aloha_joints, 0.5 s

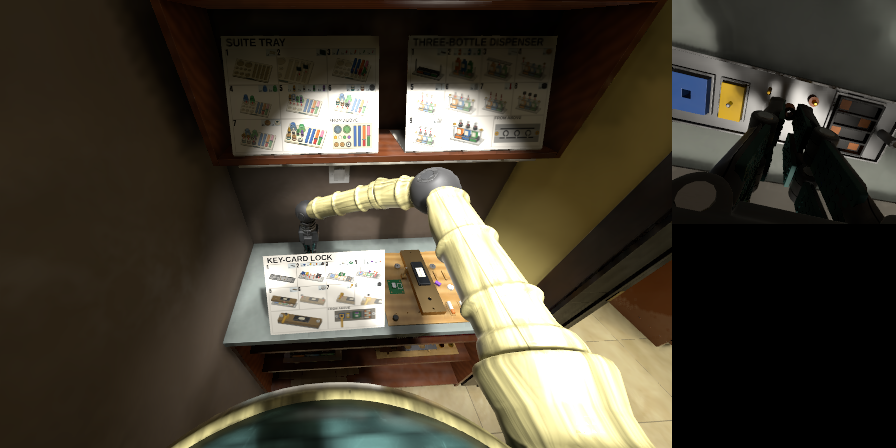R joints 94 8 56 73 -75 -60 -118, 830 77 83, -1 -1 -100, -5 -100 1, 11. Torso joints 837. Base. Camera 135 -4 844, 76 -4 -65, -5 -100 0
[1.637, 0.142, 0.980, 1.274, -1.305, -1.053, -2.058, 0.10, 0.837, 0.000, 0.000, 0.000]

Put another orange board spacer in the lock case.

[1.603, 0.097, 0.968, 1.225, -1.311, -1.025, -2.096, 0.05, 0.837, 0.000, 0.000, 0.000]
